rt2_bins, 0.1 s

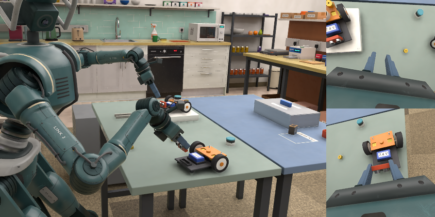R 527 -45 104, 59 39 -71, 48 -87 -9, 45. L 457 396 172, 49 -1 -87, -1 -100 0, 27. Base. Camera 390 -1156 535, 6 96 -27, 100 -5 3

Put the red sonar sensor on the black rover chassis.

0 130 128 125 129 127 126 165 128 128 128 128 128 128 191 128 128 128
